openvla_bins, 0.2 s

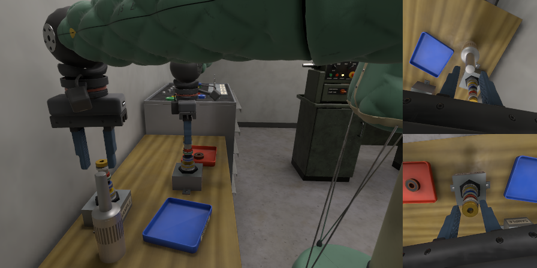R -42 10 717, 0 94 34, 9 34 -94, 37. L -189 50 431, 0 94 35, -100 3 -9, 36. Camera 414, 1 -94 -34

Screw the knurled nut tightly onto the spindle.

128 128 128 128 111 123 0 128 128 128 128 128 128 83
